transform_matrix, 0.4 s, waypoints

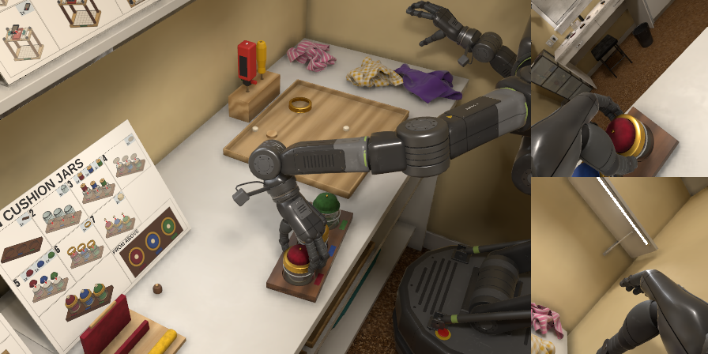R 411 -321 182, 89 -22 -41, 44 9 90, 96, tips 15 -12 123, 21 106 124, 4 106 125, -13 107 122, -28 104 102. L 384 638 74, 0 0 -100, 95 -30 0, 64, tips 15 -7 125, 23 -86 125, 7 -86 125, -10 -42 57, -22 -41 51. Base. Camera 43 1491 1025, 34 -70 -63, -90 -44 0
right matrix: 0.162 0.435 0.886 0.411 0.971 0.091 -0.222 -0.321 -0.177 0.896 -0.408 0.182; gripper: 0.096; thumb: 0.015 -0.012 0.123; index: 0.021 0.106 0.124; middle: 0.004 0.106 0.125; ring: -0.013 0.107 0.122; little: -0.028 0.104 0.102
left matrix: 0.298 0.955 0.003 0.384 0.955 -0.298 -0.003 0.638 -0.002 0.004 -1.000 0.074; gripper: 0.064; thumb: 0.015 -0.007 0.125; index: 0.023 -0.086 0.125; middle: 0.007 -0.086 0.125; ring: -0.010 -0.042 0.057; little: -0.022 -0.041 0.051
base: 0.000 0.000 0.000

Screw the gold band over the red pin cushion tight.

right matrix: 0.162 0.436 0.886 0.411 0.971 0.090 -0.221 -0.321 -0.176 0.896 -0.408 0.182
left matrix: 0.912 0.409 0.003 0.383 0.409 -0.912 -0.003 0.639 0.001 0.004 -1.000 0.071; gripper: 0.049; thumb: 0.017 -0.029 0.123; index: 0.023 -0.076 0.124; middle: 0.007 -0.076 0.123; ring: -0.011 -0.043 0.056; little: -0.021 -0.041 0.052
